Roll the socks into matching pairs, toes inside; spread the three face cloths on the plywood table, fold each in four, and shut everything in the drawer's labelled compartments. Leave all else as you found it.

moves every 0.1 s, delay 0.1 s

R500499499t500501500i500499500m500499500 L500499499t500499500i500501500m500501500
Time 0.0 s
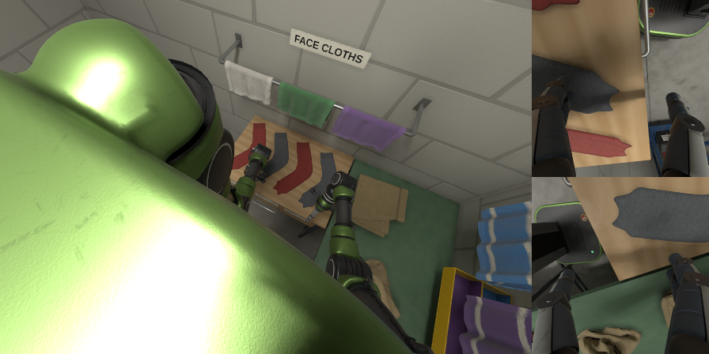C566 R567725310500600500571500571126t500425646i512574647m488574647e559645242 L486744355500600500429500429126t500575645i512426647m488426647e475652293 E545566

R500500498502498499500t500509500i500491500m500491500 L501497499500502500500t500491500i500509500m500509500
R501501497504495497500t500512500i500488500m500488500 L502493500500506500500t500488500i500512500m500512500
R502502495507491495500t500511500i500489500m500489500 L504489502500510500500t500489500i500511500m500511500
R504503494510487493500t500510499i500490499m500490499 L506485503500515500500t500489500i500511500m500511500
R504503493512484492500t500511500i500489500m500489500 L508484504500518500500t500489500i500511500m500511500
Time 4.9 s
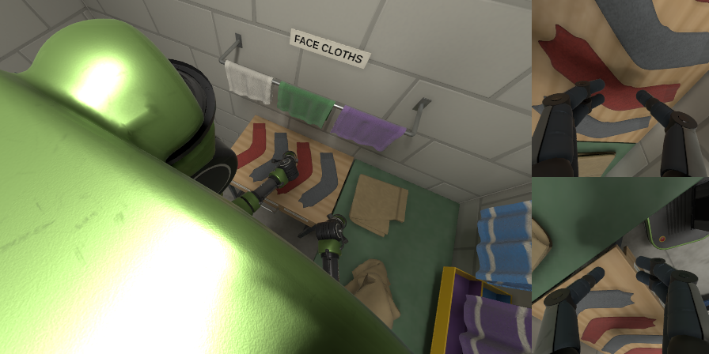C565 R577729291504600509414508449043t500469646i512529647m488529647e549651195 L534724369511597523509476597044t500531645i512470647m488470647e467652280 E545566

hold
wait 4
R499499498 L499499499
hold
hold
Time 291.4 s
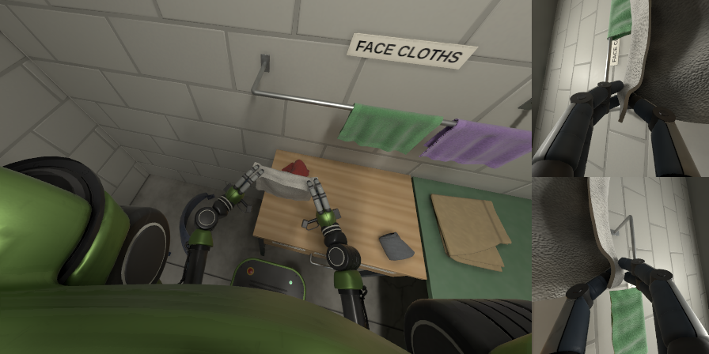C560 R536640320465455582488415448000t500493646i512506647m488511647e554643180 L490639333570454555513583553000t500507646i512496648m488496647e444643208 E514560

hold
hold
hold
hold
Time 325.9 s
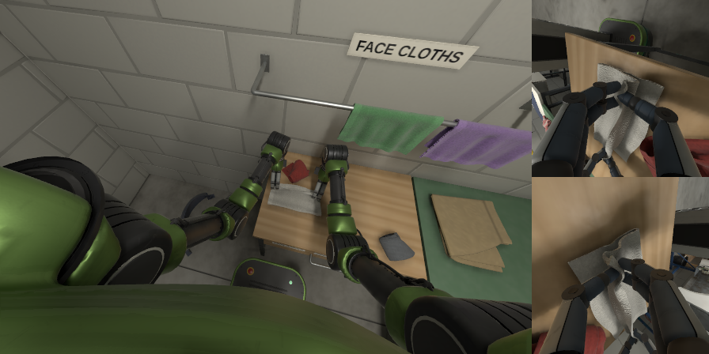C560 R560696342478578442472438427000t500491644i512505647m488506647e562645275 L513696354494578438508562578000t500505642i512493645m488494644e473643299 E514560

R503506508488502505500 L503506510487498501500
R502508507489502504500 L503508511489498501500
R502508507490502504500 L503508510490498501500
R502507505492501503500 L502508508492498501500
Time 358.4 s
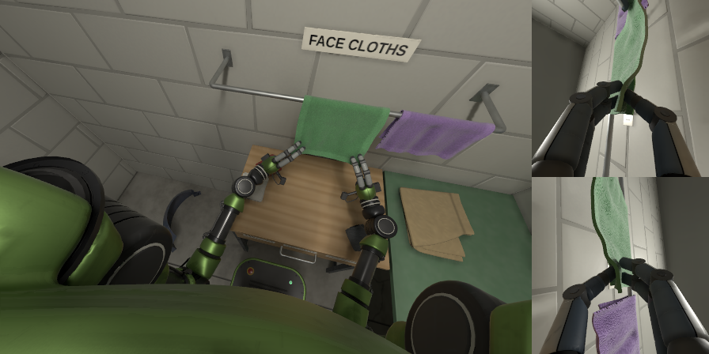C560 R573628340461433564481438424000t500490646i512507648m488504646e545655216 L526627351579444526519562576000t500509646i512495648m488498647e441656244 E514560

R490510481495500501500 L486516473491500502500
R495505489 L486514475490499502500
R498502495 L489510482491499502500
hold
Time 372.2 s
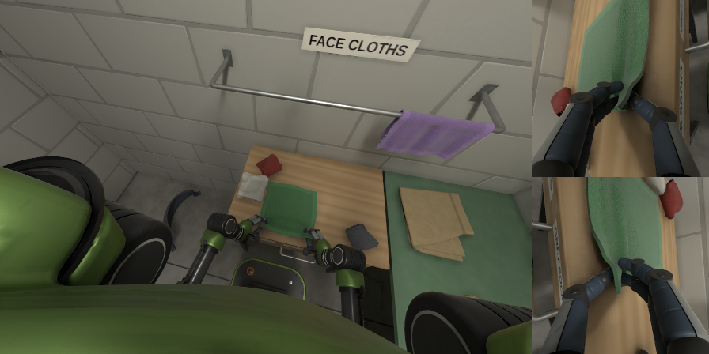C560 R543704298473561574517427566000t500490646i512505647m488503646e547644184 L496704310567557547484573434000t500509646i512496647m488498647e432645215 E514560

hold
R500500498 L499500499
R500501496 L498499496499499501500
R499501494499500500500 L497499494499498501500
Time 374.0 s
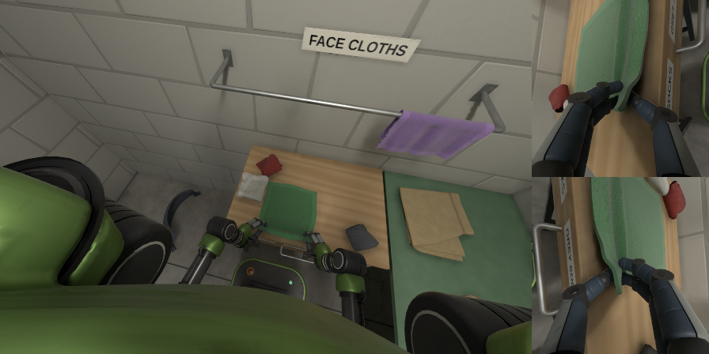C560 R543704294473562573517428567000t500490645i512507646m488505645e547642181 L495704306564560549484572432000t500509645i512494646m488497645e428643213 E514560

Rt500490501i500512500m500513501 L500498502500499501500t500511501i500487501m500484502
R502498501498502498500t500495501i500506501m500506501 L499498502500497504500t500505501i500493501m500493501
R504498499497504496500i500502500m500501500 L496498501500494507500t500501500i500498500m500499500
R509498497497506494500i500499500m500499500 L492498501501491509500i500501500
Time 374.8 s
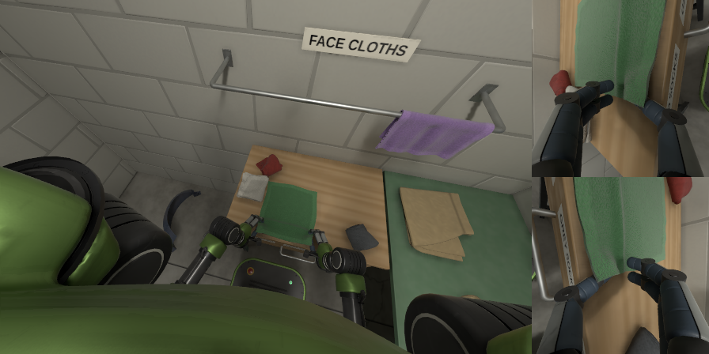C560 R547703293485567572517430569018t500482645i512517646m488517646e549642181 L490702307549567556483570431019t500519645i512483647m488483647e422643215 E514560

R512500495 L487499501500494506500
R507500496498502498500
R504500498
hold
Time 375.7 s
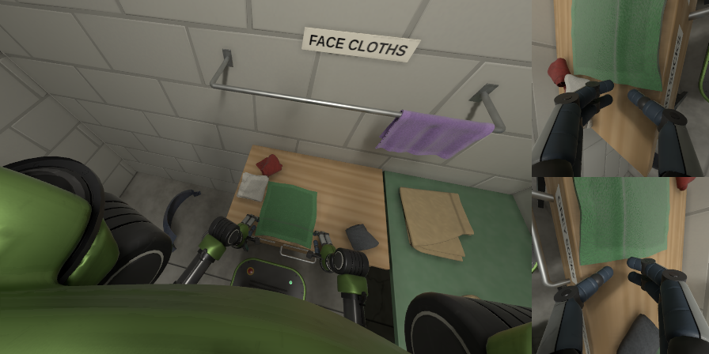C560 R551702292490570571515431570022t500480645i512519646m488519646e548641180 L486702308541569559481570431022t500520645i512482647m488481647e420642215 E514560

R498496501503484493500 L501496500506516504500
R498496501504482493500 L501496500507519504500
R498496501504481492500 L502496500508519504500
R499496501504480492500 L502496500508520504500
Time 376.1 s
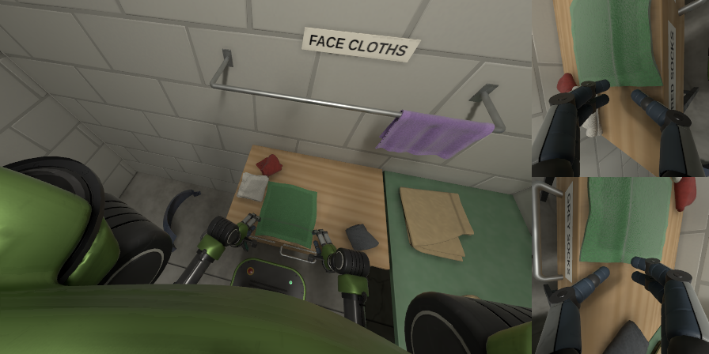C560 R552701292483568571500428569030t500476645i512523647m488523646e549641180 L488701307548568556469573439030t500524646i512477647m488477647e423642213 E514560

R499496501504480492500 L502496501508520505500
R499496502504481492500 L502496501508520505500
R498497502504481492500 L502497501508519505500
R498497501503481492500 L502497500507519505500
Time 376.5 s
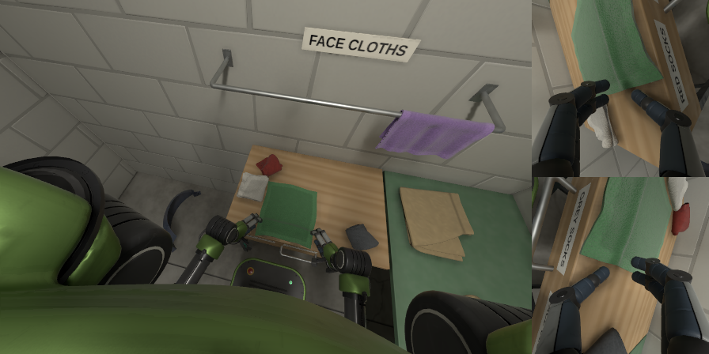C560 R551700292473567569478426563030t500476645i512523647m488523646e548641180 L489700307557566550452575455030t500524646i512477647m488477647e425641212 E514560

R498497501503480492500 L502497500507519505500
R498497501503480492500 L502497500507520506500
R498498501503481492500 L502498500507520506500
R498498501503481492500 L502498500507520506500
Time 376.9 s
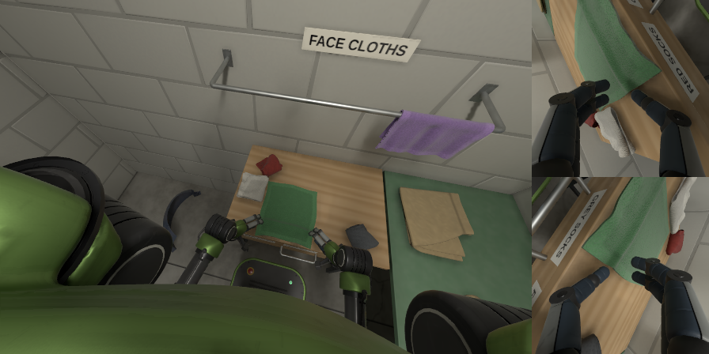C560 R549699292463567564455427551030t500476645i512523647m488523646e545642182 L488699307564565540438575476030t500524646i512477647m488477647e425642212 E514560

R498498501503481492500 L502498500507519506500
R498498501502481491500 L502498500507519506500
R498498501502481491500 L503498500507519506500
R497498501502480491500 L503498500506520506500
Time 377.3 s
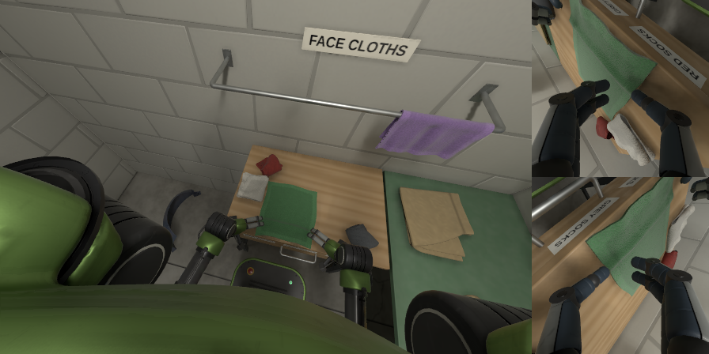C560 R548698293456569557439430537030t500476645i512523647m488523646e546643183 L489698307567567531430571497030t500524646i512477647m488477647e426643213 E514560

R497499501503480492500 L503499500506520506500
R497499501503481492500 L502499500506519507500
R498499501502481491500 L502500499507519507500
R498499501502481490500 L502500499507519508500
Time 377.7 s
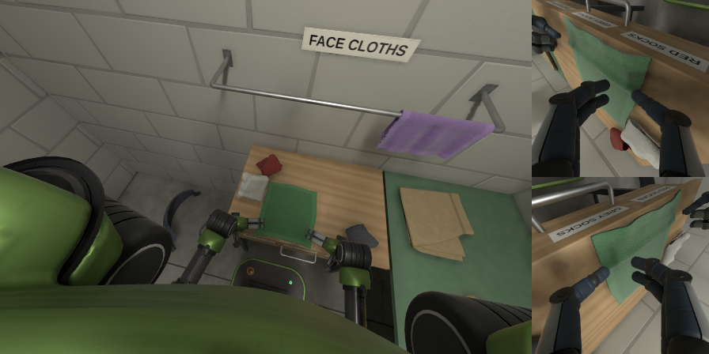C560 R547698293451572549427435522030t500476645i512523647m488523646e547644184 L490698307568570521427566516030t500524646i512477647m488477647e427644215 E514560

R497500501502481490500 L502500499507519508500
R497500500502481490500 L503500500506519508500
R497500500501481491500 L503500499506519508500
R497500500501481491500 L503500499506519508500
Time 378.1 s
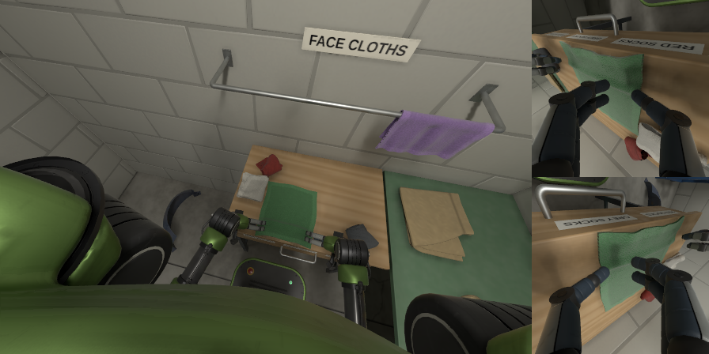C560 R546698293450577540417444503030t500476645i512523647m488523646e550645185 L490698306565575512427558537030t500524646i512477647m488477647e426645217 E514560

R497500500502481491500 L503500499507519508500
R496500500502481490500 L503499499507519508500
R496500500502481490500 L502500498507519508500
R496500500501481490500 L503500498506518508500
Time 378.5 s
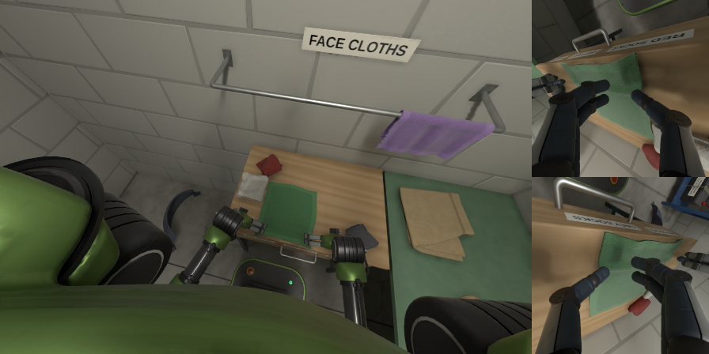C560 R545698292450581530413453483030t500476645i512523647m488523646e553646187 L491698306560580504433547557030t500524646i512477647m488477647e424646220 E514560

R497500500501482489500 L503501498506518509500
R496501500501482489500 L503501498506518509500
R496501500502482489500 L503501498507518510500
R496502499501481489500 L503502498507518510500
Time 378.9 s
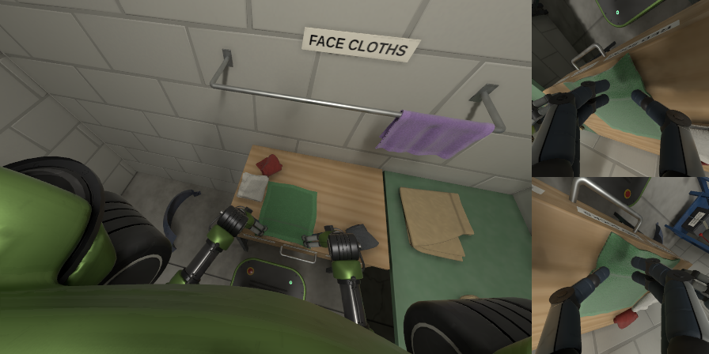C560 R544698292455587521414465464030t500476645i512523647m488523646e557646188 L492699305552586498443536573030t500524646i512477647m488477647e423647224 E514560

R496502499501481489500 L503502497507518510500
R496502499501482489500 L503503497506518510500
R496503499502482489500 L503503497506518510500
R495503498502482489500 L503503497506518510500
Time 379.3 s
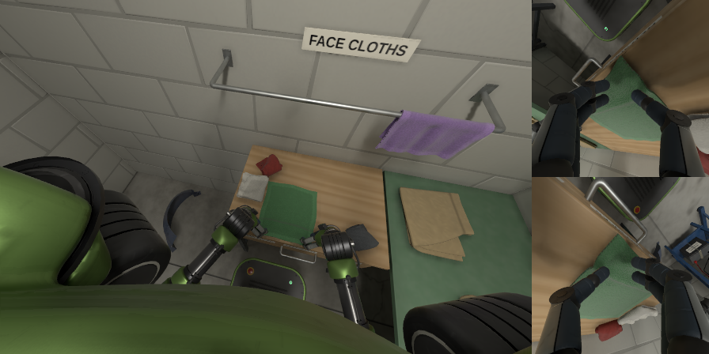C560 R543699292464593512421477443030t500476645i512523647m488523646e561647190 L493700304539592495458523588030t500524646i512477647m488477647e420648228 E514560

R495503498501482488500 L503502497507518510500
R495503498501482488500 L503502497507518510500
R495503499501482488500 L504503496507517510500
R495504498501483488500 L503504496507517511500
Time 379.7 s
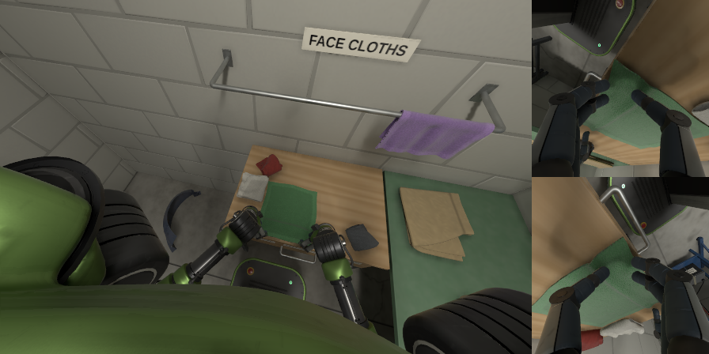C560 R541700291474596508431487429030t500476645i512523647m488523646e566647191 L493700303528596495473513595030t500524646i512477647m488477647e418648232 E514560

R495504498501483487500 L503505496507517511500
R495505498502483487500 L503505496507517511500
R495505498502483487500 L503505496507516511500
R496505497501484488500 L503504496507515511500
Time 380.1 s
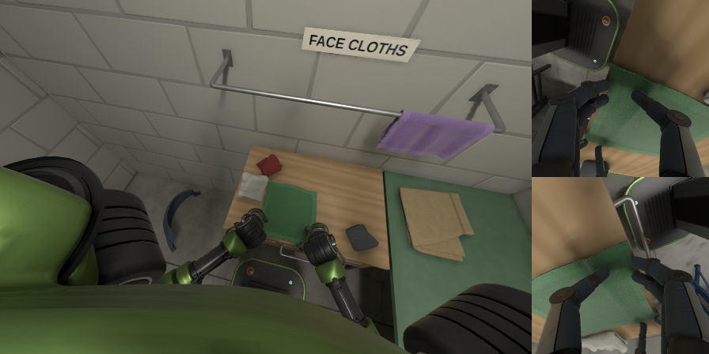C560 R540702290489599505447499415030t500476645i512523647m488523646e572647194 L494702302513599499494502600030t500524646i512477647m488477647e416649237 E514560

R496505497501485489500 L502504496506514510500
R496504498501488492500 L502504497505512508500
R497503499501491494500 L501503497504509506500
R498501499500494496500 L501502498
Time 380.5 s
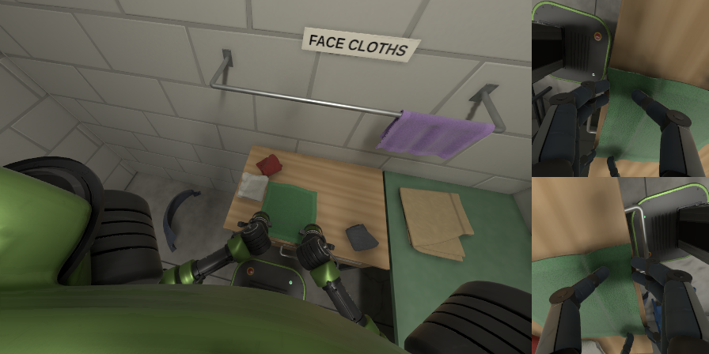C560 R539704290500600506462505407030t500476645i512523647m488523646e576648196 L495704301503600505510495599030t500524646i512477647m488477647e415650241 E514560

R499500499500497498500
L500500499500501500500
L500500500500501500500
hold
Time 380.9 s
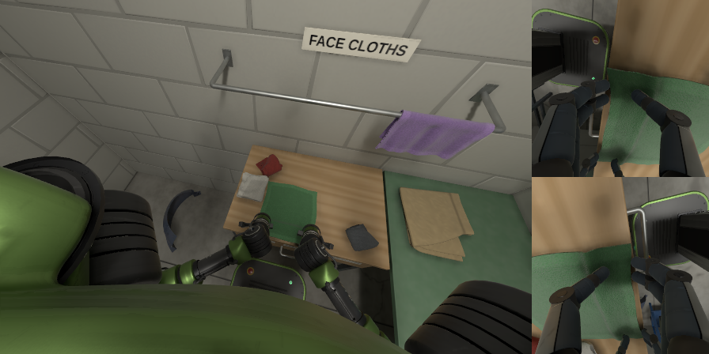C560 R539704289502600506466506406030t500476645i512523647m488523646e577648197 L495704300501600506513494599030t500524646i512477647m488477647e414650242 E514560

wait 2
R500502500 L500501499
R500505500 L500504499
R500507500 L500507500
R500508500 L500508500
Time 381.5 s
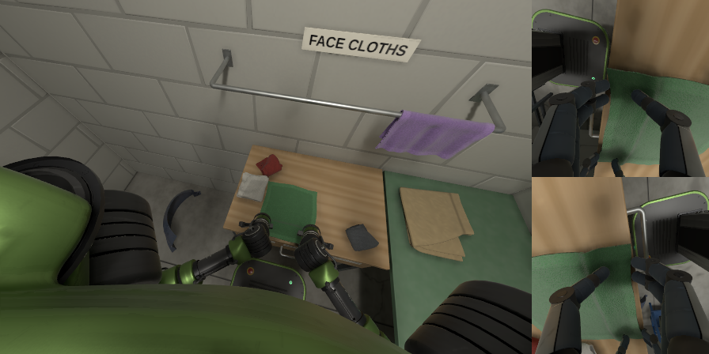C560 R539704289502600506466506406030t500476645i512523647m488523646e577648197 L495704300501600506514494599030t500524646i512477647m488477647e414650242 E514560

R500507500 L500506500
R500505500
R500504500 L500501500
R500503500m500500501
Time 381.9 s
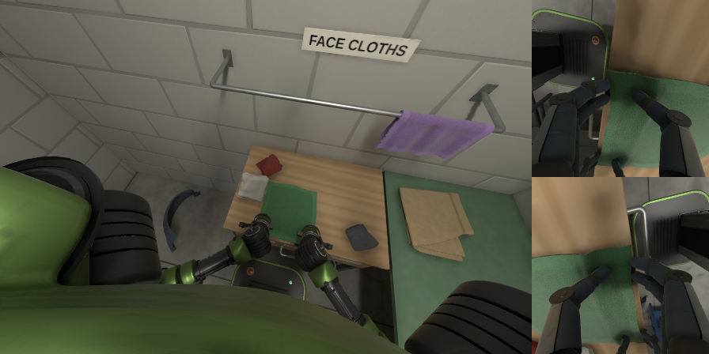C560 R539707290502600506466506406030t500476645i512523646m488523646e577648197 L495706301501600506514494599029t500524645i512477646m488477646e414650242 E514560

R500502500 L500501500
hold
hold
Rm500500501
hold
Li500499500
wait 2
R501502501499500500500t500504500i500495500m500496500 L500502501499500500500t500495500i500504500m500505500
R502502502498500500500 L500502503498499500500
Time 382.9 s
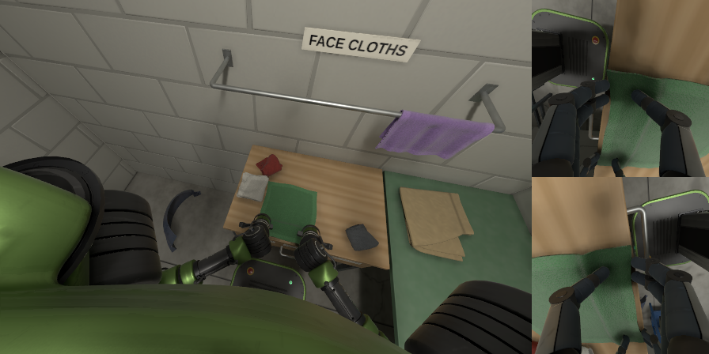C560 R539706290502600506466506406030t500476645i512523646m488523646e577648197 L495706301501600506514493599030t500524645i512477646m488477646e414650243 E514560

R502502504498500500500t500505500m500495500 L500502504497499500500t500495500i500504500
R502502505t500505500i500499499m500495500 L500501504t500495500i500504500m500505500
R502502504500500500500m500496500 L500502504500500500500t500495500i500504500m500505500
R502503504501500499500t500504500i500497499m500495500 L500502504t500496500i500504500m500505500
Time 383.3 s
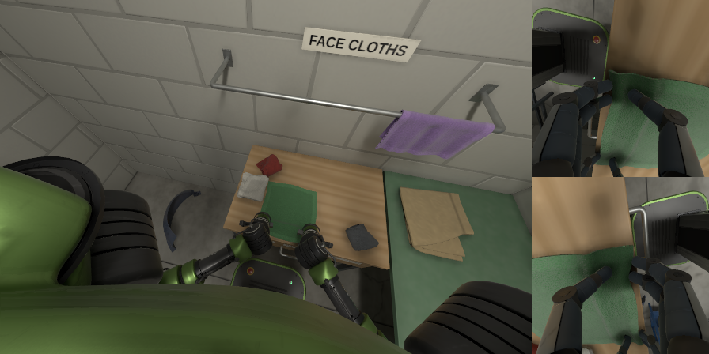C560 R541706290502600504466504406024t500481645i512525648m488518646e577648197 L497706301501600504513495599020t500519645i512481646m488482646e418650241 E514560

R502502504502500499500t500504500i500497499m500495500 L500502503502500500500t500495500i500504500m500505500
R502502504503500499500t500504500i500497499m500495500 L500502503503500500500t500496500i500504500m500505500
R502502504504500498500t500504501i500497499m500495500 L500502503504500500500t500496500i500504500m500505500
R502502504505500498500t500504501i500497499m500495500 L500502504505500500500t500496500i500504500m500505500
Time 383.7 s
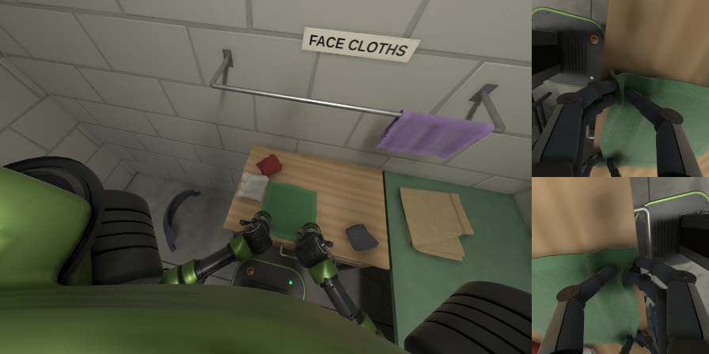C560 R541706291502600506466506406019t500485645i512530648m488513647e577648197 L497706303501600507513493599010t500514645i512486646m488488647e418650241 E514560

R502503503506500498500t500504500i500498499m500495500 L500502503506500500500t500496500i500504500m500505500
R501503503507500498500t500505500i500498499m500495500 L500502502506500499500t500496501i500504501m500505500
R501503502506500498500t500505500i500499500m500495500 L500503501505500499500t500496501i500505500m500506500
R501502501505500498500t500505500i500499500m500494500 L500503501504500500500t500495500i500505500m500506499
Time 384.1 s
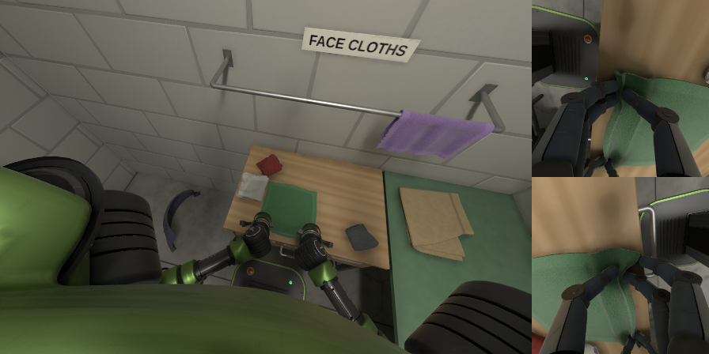C560 R541706292504599511466512407015t500490646i512535646m488509647e579648197 L497706304502599513513487598002t500510645i512489647m488491647e416650242 E514560

R501502501504500499500t500506499i500500501m500493499 L500503501503500500500t500499499i500506499m500507499
Rt500507499m500492498 Li500507499m500503499
Rt500507497i500496500m500493497 L499502501i500507499
Rt500517491i500487498m500484492 Li500507499
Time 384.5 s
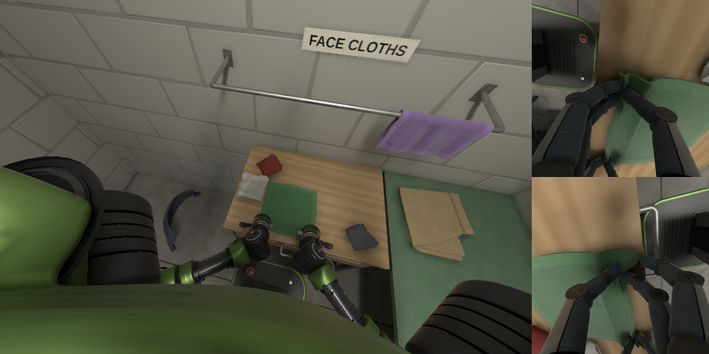C560 R540706293506599515466516407013t500492647i512536646m488508648e579647197 L496706304503599517513483598001t500510646i512492647m488493648e413649244 E514560

Rt500526484i500478496m500476488 Lt500493497i500505497m500506497
Rt500527482i500476495m500474486 Lt500483492i500512494m500514494
R501502502t500525484 Lt500474485i500519489m500521489
Rt500522485 L500501501t500472483i500521488m500523488
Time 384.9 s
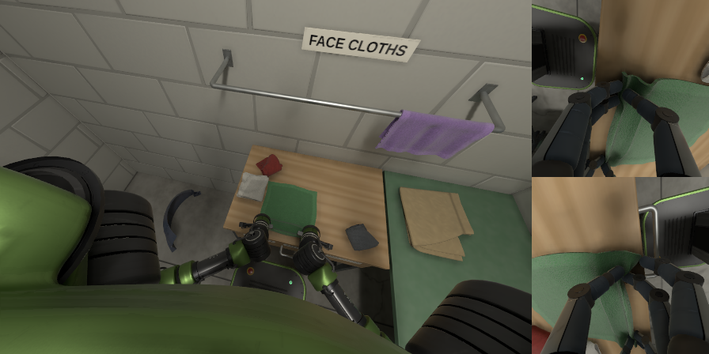C560 R540706293505599515466516407007t500497644i512534646m488508648e579647197 L495706304503598517513483598000t500511646i512495647m488494647e413649244 E514560

Lt500473484m500522488
hold
R500500501500500500500
R501500502t500521486
R501500503502499499500
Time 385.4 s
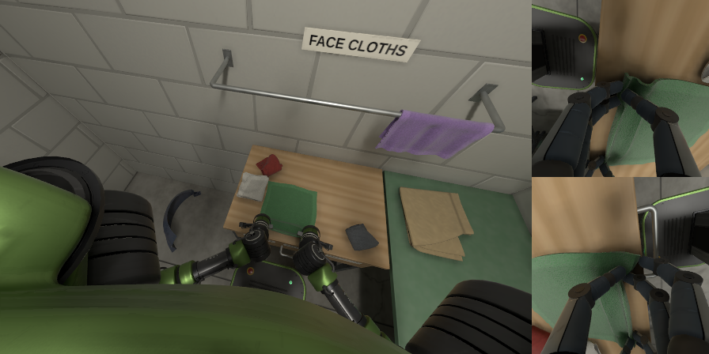C560 R540706292505599515466516407004t500499643i512533646m488508648e579647197 L495706304503598517513483598000t500509645i512496646m488495647e413649244 E514560

R502499503
R501498503
R502498504
R502497504
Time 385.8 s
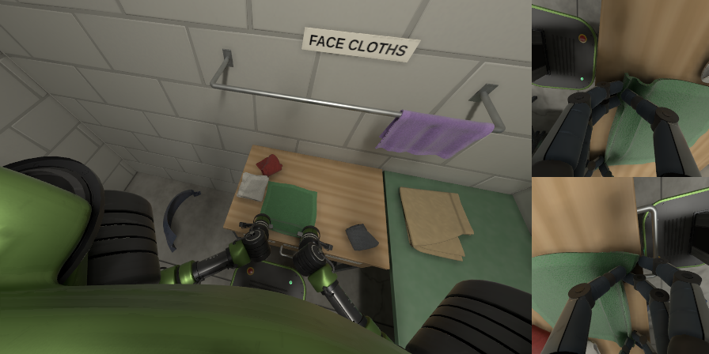C560 R541706292505599515467516407004t500499643i512532646m488508648e582647197 L497706304502598517513483598000t500509645i512496646m488495647e415649243 E514560

hold
hold
hold
R501497503499500500500 L500499501498500501500
R501496503498500501500 L500498501496500501500
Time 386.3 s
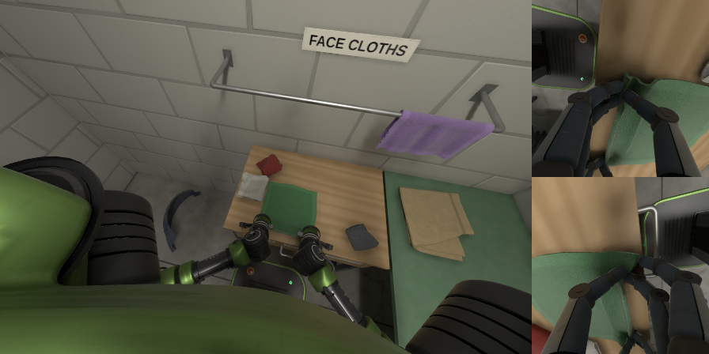C560 R541705292506599516467517407005t500499643i512534647m488508648e582647197 L497706304502598517513483598000t500509645i512496646m488495647e414649243 E514560

R501495503496500501500 L500496501495500501500
R501496501495500501500t500522486m500472486 L500495500494500501500
R501497499495500502500t500523486 L500495500494500501500
R500496499495500502500i500494498m500471485 L499495499494500501500
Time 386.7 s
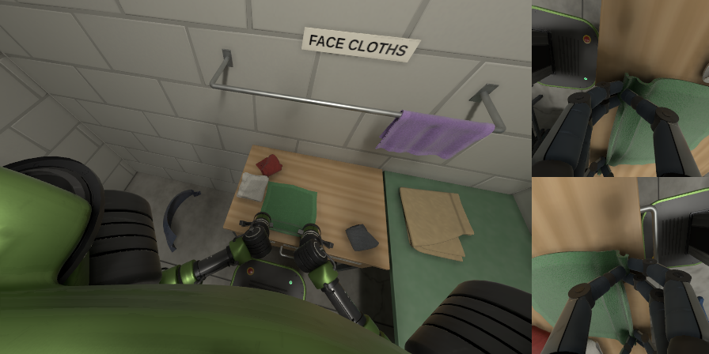C560 R540704293504599512466513407000t500499643i512517643m488508648e577648197 L495705304501599512514488598000t500509645i512496646m488495647e414650242 E514560

R500496499495500502500 L499495499494500501500
R500496499495499502500t500523485i500493498m500470485 L499495500495500501500
R500498499496500501500 L500497500496500500500
L500498500
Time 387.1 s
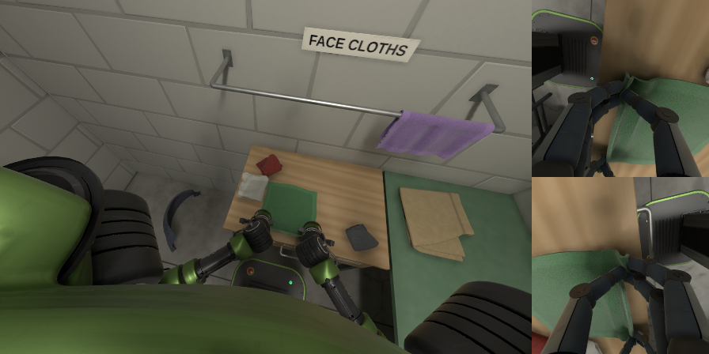C560 R540703292502600506466507406000t500500643i512517643m488509649e574648197 L495704304500600505514495599000t500509645i512496646m488495647e417650241 E514560

R500499500499500500500
hold
hold
hold
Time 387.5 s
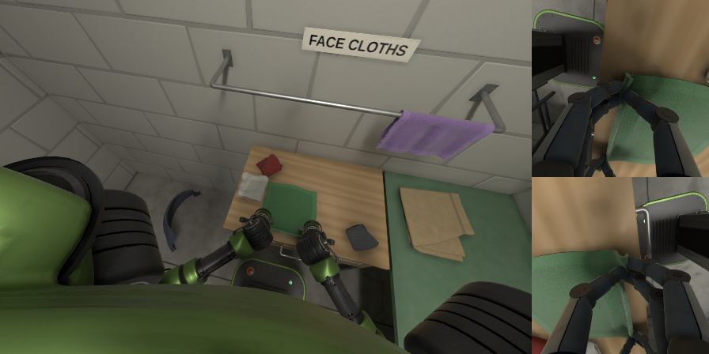C560 R540703292502600504466504406000t500500643i512517643m488509649e574649197 L495703303501600503514497599000t500509645i512496646m488495647e418651241 E514560

R501497500497499501500 L500497501497501501500
R501493502493498502500 L500493502494502502500
R502489505489497503500 L501488506490503502500
R503486509487496504500 L501485509487504503500
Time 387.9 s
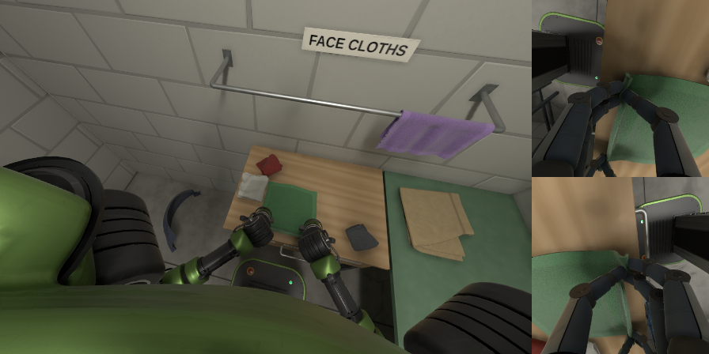C560 R540702292500600501467501406000t500500643i512517643m488509649e572649198 L495703304500600501515499599000t500509645i512496646m488495647e420651241 E514560

R504484513485497505500t500523485 L503483513485502503500
R505484517484499506500 L504482517484501503500
R506484522484501506500 L505483522484499503500
R507486526484502505500 L506485526483498503500
